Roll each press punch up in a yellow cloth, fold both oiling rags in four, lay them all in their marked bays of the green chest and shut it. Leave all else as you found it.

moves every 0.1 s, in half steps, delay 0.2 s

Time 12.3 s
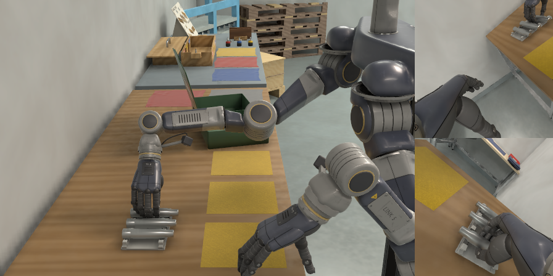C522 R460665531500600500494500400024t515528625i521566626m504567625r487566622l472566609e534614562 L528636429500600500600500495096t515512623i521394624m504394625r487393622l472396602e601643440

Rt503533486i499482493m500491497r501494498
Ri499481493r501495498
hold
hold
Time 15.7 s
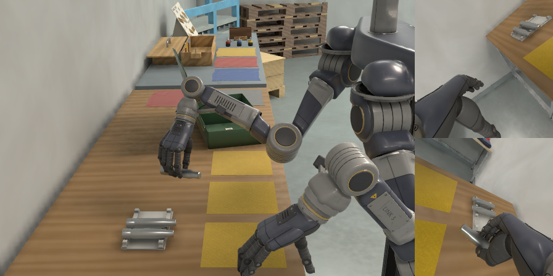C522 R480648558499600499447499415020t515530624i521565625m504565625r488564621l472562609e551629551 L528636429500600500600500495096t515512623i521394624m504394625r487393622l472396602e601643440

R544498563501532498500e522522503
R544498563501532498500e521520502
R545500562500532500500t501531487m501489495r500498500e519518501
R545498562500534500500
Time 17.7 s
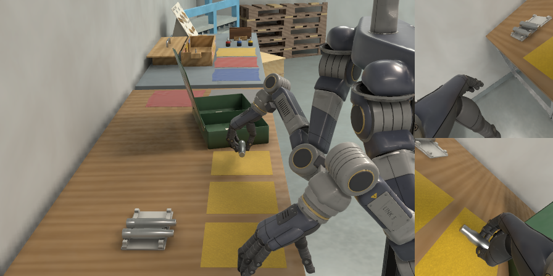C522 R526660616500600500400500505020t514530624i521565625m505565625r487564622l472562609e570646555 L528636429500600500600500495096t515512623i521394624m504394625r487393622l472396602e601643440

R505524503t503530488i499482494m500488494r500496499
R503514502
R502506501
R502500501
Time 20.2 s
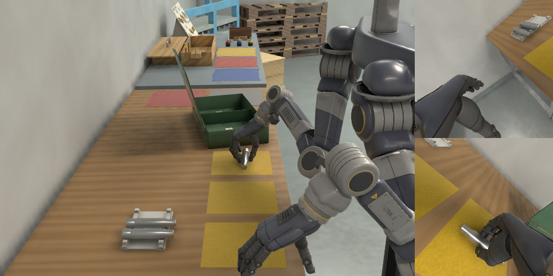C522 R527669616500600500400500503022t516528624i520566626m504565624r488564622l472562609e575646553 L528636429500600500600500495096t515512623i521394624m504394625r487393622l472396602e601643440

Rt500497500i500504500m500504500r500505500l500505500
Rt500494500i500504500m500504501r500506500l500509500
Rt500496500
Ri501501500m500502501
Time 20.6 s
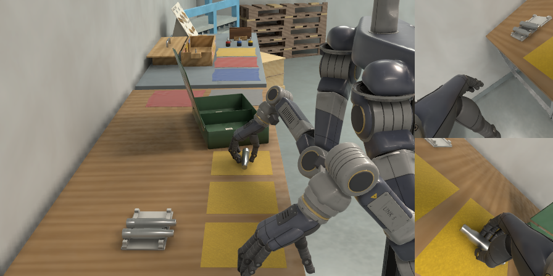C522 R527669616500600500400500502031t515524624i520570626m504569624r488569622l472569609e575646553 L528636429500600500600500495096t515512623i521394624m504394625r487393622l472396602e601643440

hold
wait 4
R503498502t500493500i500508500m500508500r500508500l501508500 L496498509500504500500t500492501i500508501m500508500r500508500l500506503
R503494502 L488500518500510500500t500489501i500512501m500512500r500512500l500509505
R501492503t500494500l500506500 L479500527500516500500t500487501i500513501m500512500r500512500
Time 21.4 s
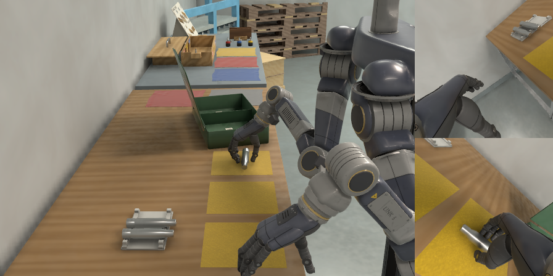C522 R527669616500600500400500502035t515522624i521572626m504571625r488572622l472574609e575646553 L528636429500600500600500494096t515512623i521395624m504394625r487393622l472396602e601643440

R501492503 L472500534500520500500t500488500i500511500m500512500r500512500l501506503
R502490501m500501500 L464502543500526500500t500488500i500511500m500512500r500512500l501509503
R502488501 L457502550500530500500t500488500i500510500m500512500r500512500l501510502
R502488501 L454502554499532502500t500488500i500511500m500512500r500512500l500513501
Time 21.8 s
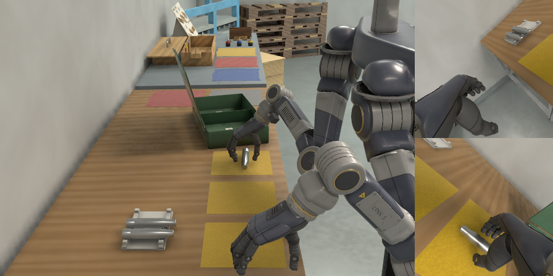C522 R527667616500600500400500502050t515515624i521579626m504579625r488579622l472581609e574647554 L523637435500600500598500481069t515495624i521412626m504411625r488410622l472406607e596642438

R503486502 L454502554499532502500t500489500i500512500m500512500r500512500
R503484502 L454502554502532501500t500491500i500505500m500505500r500505500l499504498
R503482502 L453502555502532501500t500498500i500505500m500505500r500505500l499505499
R502480501 L453502555500532500500t500497500l500504500e454480486
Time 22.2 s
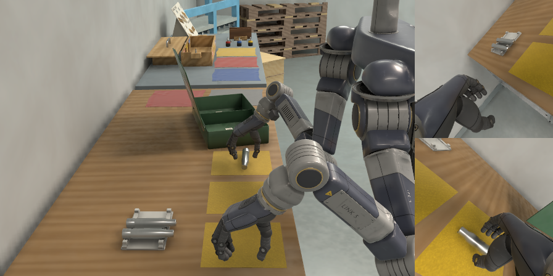C522 R527664616500600500400500502050t515514624i521579626m504579625r488580622l472581609e573647555 L512638446501600499591499458040t515481625i521426626m504426625r488426622l473422610e587639435

R502480501500500500500 L453502555500532500500t500496499i500506499l500504500
R503478502 L454502554501532503500t500498500i500501500
R505476503 L456502555501532503500
R506478502 L453502555500532500500i500498500
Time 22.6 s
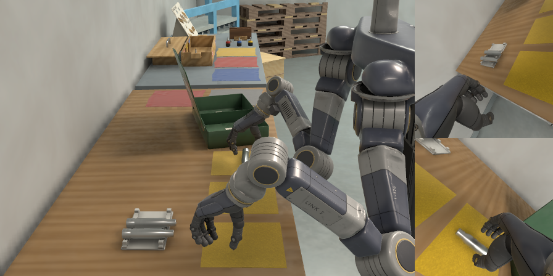C522 R527660616500600500400500502050t515514624i521579626m504579625r488580622l472581609e570647558 L501638458501600500578499437031t515476624i521431625m504429625r488429622l472426609e576635433

R509480501 L453502555500534500500
R511480502500502500500 L454502554501532503500
R511480502 L454502554501532503500
R512482501 L453500555500532500500
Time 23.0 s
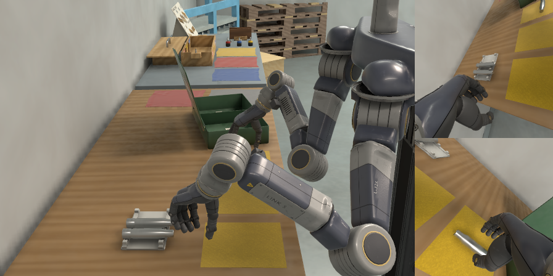C522 R529655616500600500400500503050t515514624i521579626m504579625r488580622l472581609e567647560 L489639471500600500557500418033t515477625i521429625m504429625r488429622l472427609e563631434

R513484502 L453502555500532500500
R513486502500502500500 L453502555501532503500e438466521
R511486502e484492502 L454502554501532503500
R512488501e476484496 L454500554500532500500
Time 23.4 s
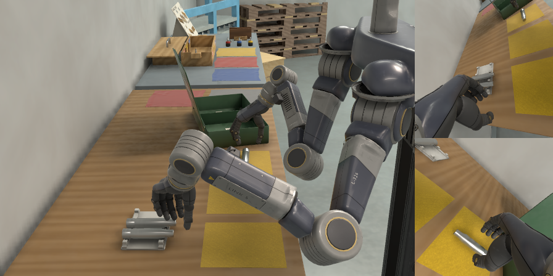C522 R531651617500600500400500504050t515514624i521579626m504579625r488580622l472581609e565647561 L480640482501600500538500407033t515477625i521429625m504429625r488429622l472427609e549624439

R511488502e471476490 L456502555500532500500
R509488501e462464482 L458506552501532503500
R509490501500502500500e461454476 L462508547501532503500
R511490502e463458480 L468514541500528500500
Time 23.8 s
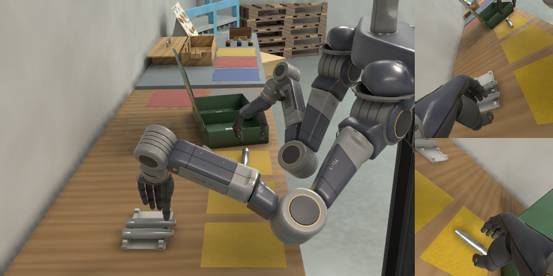C522 R532649616500600501400500504050t515514624i521579626m504579625r488580622l472581609e558642559 L469641494501600500514500401033t515477625i521429625m504429625r488429622l472427609e535616447

R509490501e471466490 L470522538500520500500
R507492500498500499500e478474493 L476534532499510502500
R507494500e481476492 L483542525499504502500
R509494501e484478494 L490544515
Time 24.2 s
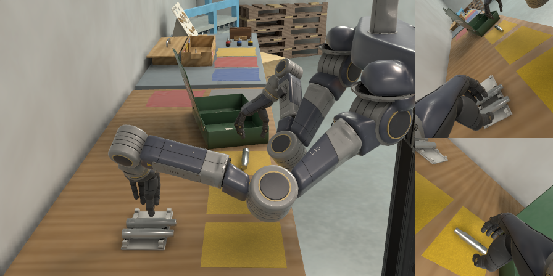C522 R534647616500600500400500505050t515514624i521579626m504579625r488580622l472581609e552634556 L461645502501600500495500400033t515477625i521429625m504429625r488429622l472427609e527612458

R506494502e487482494 L494538508
R504494501e491486496 L498528506
R504496501e493490496 L501520506
Re495494497 L502508504
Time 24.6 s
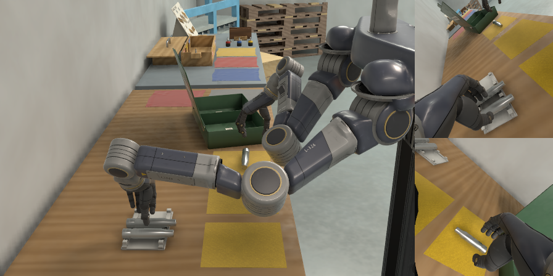C522 R535645616500600500400500505050t515514624i521579626m504579625r488580622l472581609e549630555 L459654505500600500494500400033t515477625i521429625m504429625r488429622l472427609e526614461

hold
hold
hold
hold
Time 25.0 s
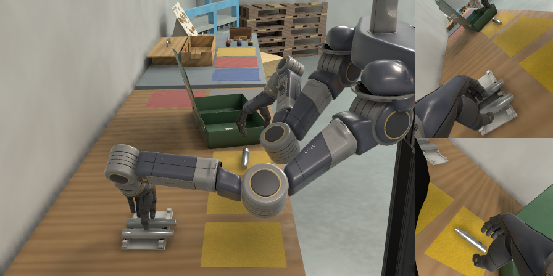C522 R535645616500600500400500505050t515514624i521579626m504579625r488580622l472581609e548629555 L459656506500600500494500400033t515477625i521429625m504429625r488429622l472427609e526614461

hold
R502500501 L504498501
L504496501
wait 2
R502500501
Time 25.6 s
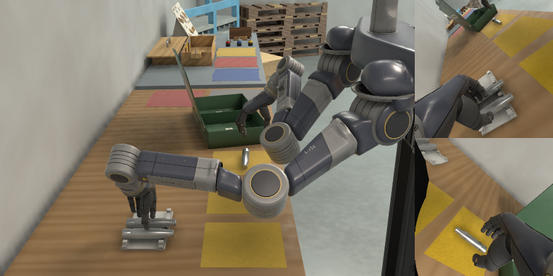C522 R535645616500600500400500505050t515514624i521579626m504579625r488580622l472581609e548629555 L459656506500600500494500400033t515477625i521429625m504429625r488429622l472427609e527614461

L503500502
L503502502
L502506501
L502512501
L502516501
L504518501
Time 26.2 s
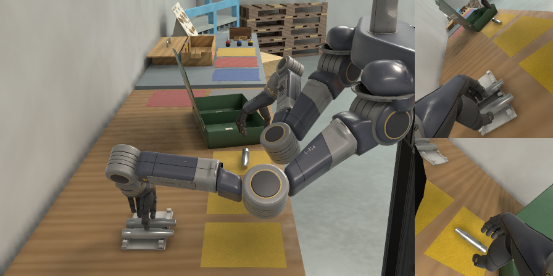C522 R535645616500600500400500505050t515514624i521579626m504579625r488580622l472581609e548629555 L459657506500600500494500400033t515477625i521429625m504429625r488429622l472427609e527615461

L504520501
L503518499
L502516501
L502514501
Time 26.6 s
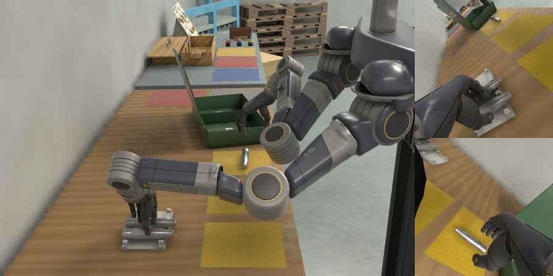C522 R535645616500600500400500505050t515514624i521579626m504579625r488580622l472581609e548629555 L459662506500600500494500400033t515477625i521429625m504429625r488429622l472427609e527617462

L502510501
L504508501
L504510501m500499500
hold
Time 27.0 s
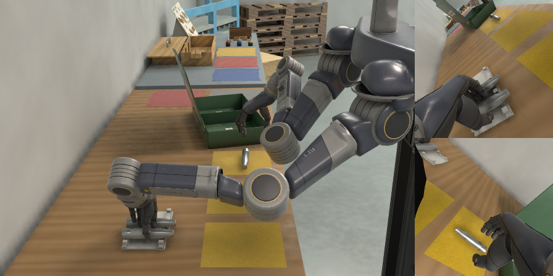C522 R535645616500600500400500505050t515514624i521579626m504579625r488580622l472581609e548629555 L459664506500600500494500400032t515477625i521429625m504430625r488429622l472427609e528618462

Lm500498501
Lm500497501
hold
Lt500495500i500504500m500502501r500504500l500504500
Lt500494500m500503501r500505500l500505500
Li500505500m500504501r500505500l500505500
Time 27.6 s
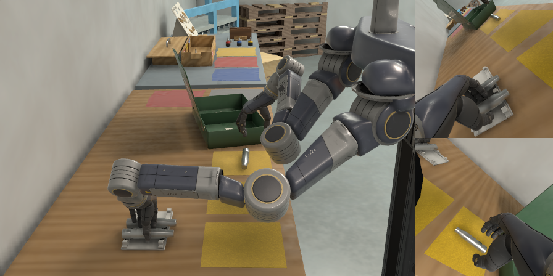C522 R535645616500600500400500505050t515514624i521579626m504579625r488580622l472581609e548629555 L459664506500600501494501400032t515477625i521429625m504431625r488429622l472427609e528618462

Lt500495500i500505500m500499500r500505500l500505500
Lt500500499i500505500r500505500l500505500
Lt500493498i500502499m500502499r500501500l500505500
Lt502480494i500508497m500506499r500503499
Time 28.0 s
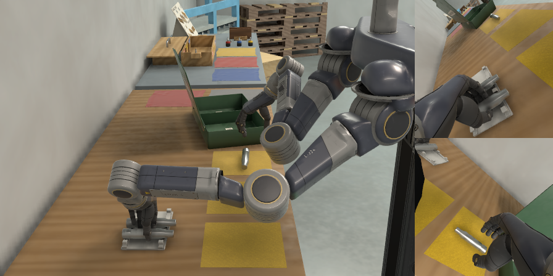C522 R535645616500600500400500505050t515514624i521579626m504579625r488580622l472581609e548629555 L459665506500600501494501400023t515473625i521434626m504434625r487435622l472434609e528618462

Lt503468488i499514495m500508498r500505498
Lt504466486i499516494m500509497
Li499517494
Lm501510496
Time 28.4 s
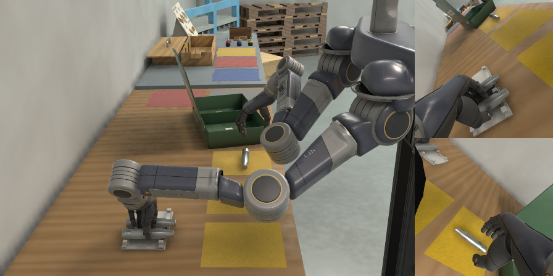C522 R535645616500600500400500505050t515514624i521579626m504579625r488580622l472581609e548629555 L459665506500600500494500400020t515471624i521435625m504435625r487436622l472438609e528618462

Lt503468486
L502496501
L502490501
L503480502
L503470502
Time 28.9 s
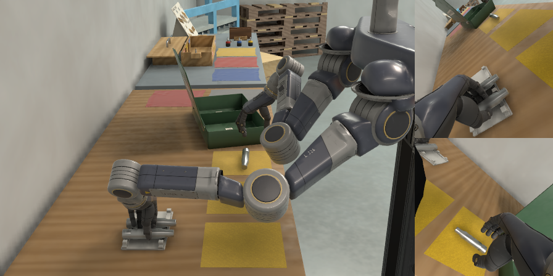C522 R535645616500600500400500505050t515514624i521579626m504579625r488580622l472581609e548629555 L459665506500600500494500400020t516470624i520435625m504435625r487436621l472438609e527618463

L502460501
L503452502
L509446501
L514448500500498500500
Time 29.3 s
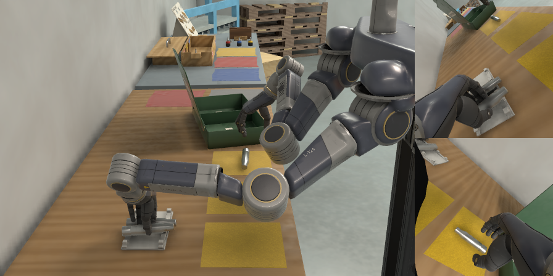C522 R535645616500600500400500505050t515514624i521579626m504579625r488580622l472581609e548629555 L459659506500600500494500400020t516470624i520435625m505435625r487438621l472438609e527616461

L523462498500486500500t501469487i500518494r501503499
L527478499500474500500e530520462
L534488499500470500500
L540492498500468500500
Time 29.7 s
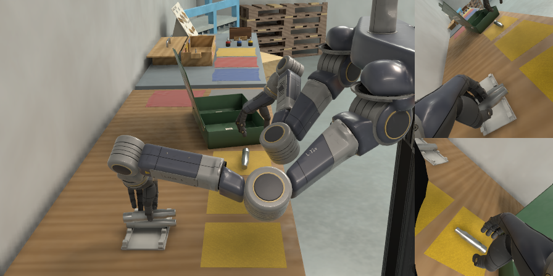C522 R535645616500600500400500505050t515514624i521579626m504579625r488580622l472581609e548629555 L462651505500600500502500400020t516470624i521435625m505435625r487437621l472438609e531617456

L544496498500468500500
L543496500502468501500
L543494500502468501500
L544494498500468500500
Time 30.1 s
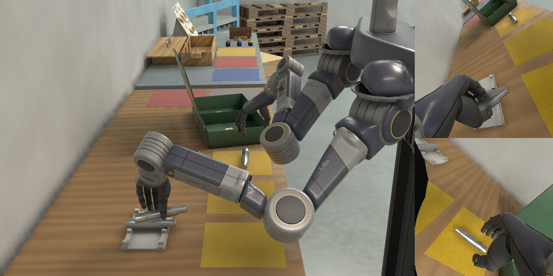C522 R535645616500600500400500505050t515514624i521579626m504579625r488580622l472581609e548629555 L470650505500600500525500403020t516470624i521435625m505435625r488437621l472438609e541626449

L544496498498468499500e541526482
L544496498498468499500e542524485
L543496500500468500500e540526491
L543496500500468500500e538526494
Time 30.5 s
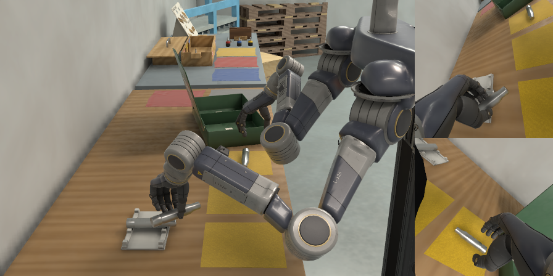C522 R535645616500600500400500505050t515514624i521579626m504579625r488580622l472581609e548629555 L481650504500600500551500414020t516470624i521435625m505435625r488437621l472438609e551633445

L543496497500468500500e537526498
L543496497500468500500e536524500
L543496500498468499500
L543496500498468499500
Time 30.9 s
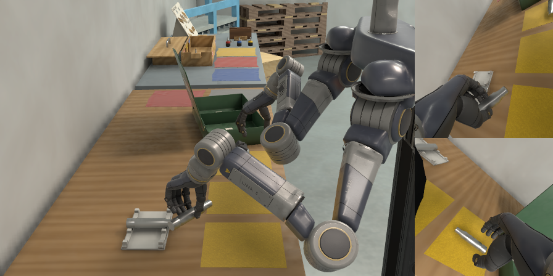C522 R535645616500600500400500505050t515514624i521579626m504579625r488580622l472581609e548629555 L489650503500600500569500427020t516470624i521435625m505435625r488437621l472438609e560639444

L543496500500468500500t500469487
L543496497500468500500
L543496497500468500500
L540498498498468499500
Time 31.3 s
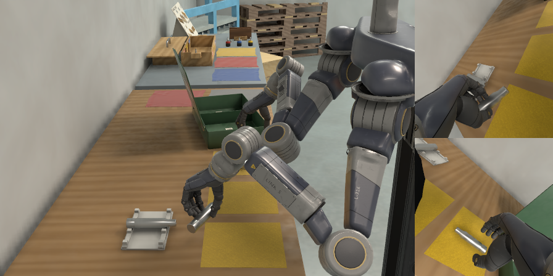C522 R535645616500600500400500505050t515514624i521579626m504579625r488580622l472581609e548629555 L498650503500600500584500447020t516470624i521435625m505435625r488437621l472438609e567644447

L539500500498468499500
L536502500498470499500
L536504500500472500500e523516516
L539508500500478500500e532518517
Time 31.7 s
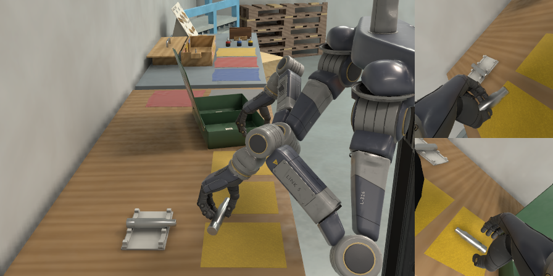C522 R535645616500600500400500505050t515514624i521579626m504579625r488580622l472581609e548629555 L506650502500600500595500469020t515470624i521435625m505435625r488437621l472438609e573649451

L543516497498484499500e547526524
L544526496498488499500e563528532
L539528500498490499500e567524530
L531528501500490500500e560512518
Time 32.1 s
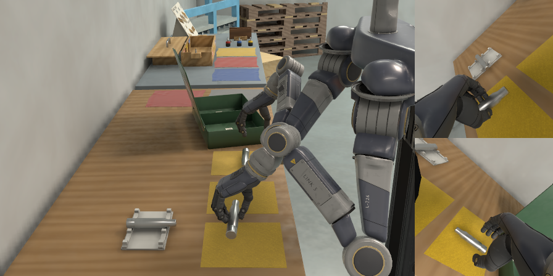C522 R535645616500600500400500505050t515514624i521579626m504579625r488580622l472581609e548629555 L514654502500600500599500484020t515470624i521435625m505435625r488437621l472438609e584655457

L522528500e548500496
L516528498500498500500
L510524499
L506520502e508484470
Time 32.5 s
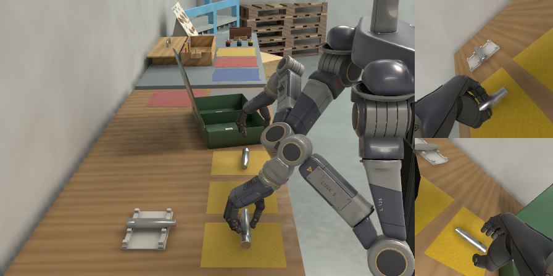C522 R535645617500600500400500505050t515514624i521579626m504579625r488580622l472581609e548629555 L520661501500600500600500490020t515470624i521435625m505435625r488437621l472438609e595655457

L503516502e500484468
L503510499e498486474
L503504499
hold
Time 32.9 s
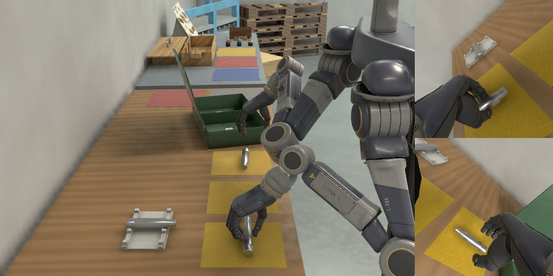C522 R535645616500600500400500505050t515514624i521579626m504579625r488580622l472581609e548629555 L520666501500600501600500490020t515470624i521435625m505435625r488438621l472438609e597651450

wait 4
L502498501
hold
Li499519493m500512495r500502500
hold
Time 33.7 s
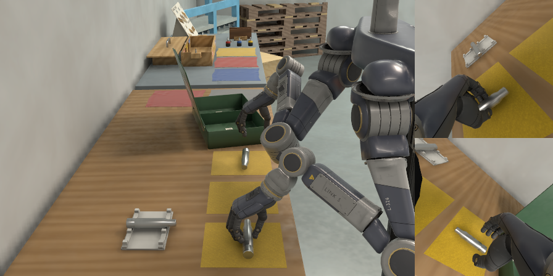C522 R535645616500600500400500505050t515514624i521579626m504579625r488580622l472581609e548629555 L520666501500600500600500490020t515470624i521435625m504435625r488438621l472438609e597651450

hold
L502500501e496496492
Le494490484
L503502499e493488481
L504504501e493488481
L503504502500500500500e493488481
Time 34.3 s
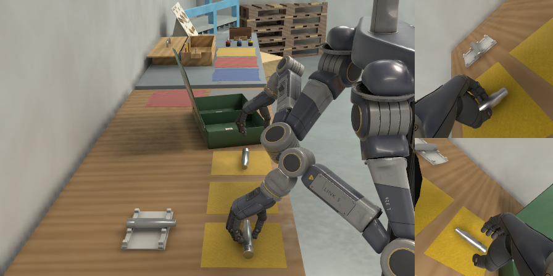C522 R535645616500600500400500505050t515514624i521579626m504579625r488580622l472581609e548629555 L520667501500600500600500490020t515470624i520435625m504435625r488438621l472438609e596649447

L502504501e493486481
Le493486481
L503504499
Le495494489
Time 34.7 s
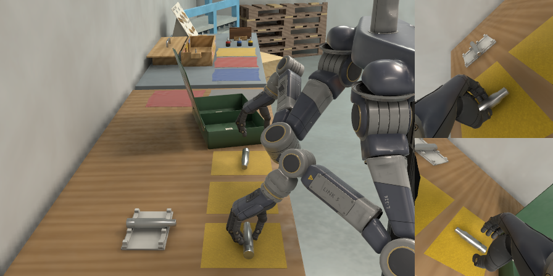C522 R535645616500600500400500505050t515514624i521579626m504579625r488580622l472581609e548629555 L520668501500600500599500490020t515470624i520435625m504435625r488437621l472438609e594646443

hold
hold
hold
L502506501t500484495i500510497m500506498r500501500
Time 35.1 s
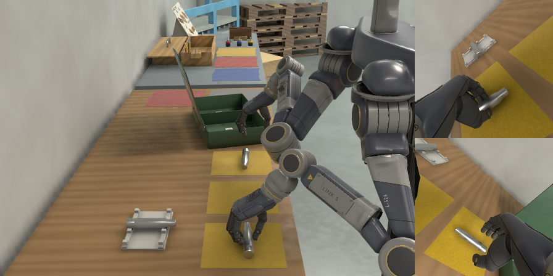C522 R535645617500600500400500505050t515514624i521579626m504579625r488580622l472581609e548629555 L520668501500600500599500490020t515470624i520435625m504435625r488437621l472438609e593645442

Lt501500500i500501500m500501500r500501500
Lt500501500i500498500m500498500r500498500l500498500
Lt500502500i500497500m500497500r500497500l500497500
Lt500502500i500496500m500496500r500496500l500495500
Lt500506500i500494500m500495500r500493500l500491500
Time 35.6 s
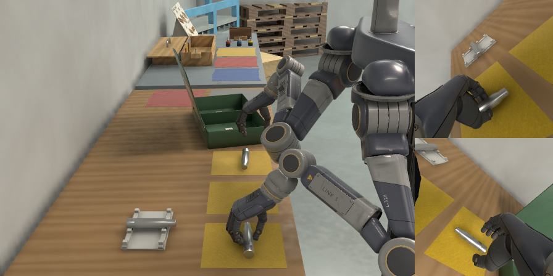C522 R535645616500600500400500505050t515514624i521579626m504579625r488580622l472581609e548629555 L520668502500600500600500490024t515473624i520433625m504434625r488436621l472437609e593645442

Li500497500l500491500
Lt500503500
hold
hold
